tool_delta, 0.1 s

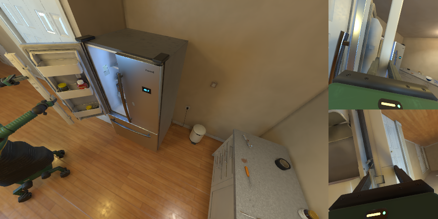R -1180 904 905, -35 33 88, -93 0 -37, 72. L -1206 615 905, 92 -17 36, 37 0 -93, 30. Base. Camera 2131, 6 72 69, 100 -8 0

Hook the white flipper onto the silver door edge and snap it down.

R499500499500499500520 L501500499500500501471
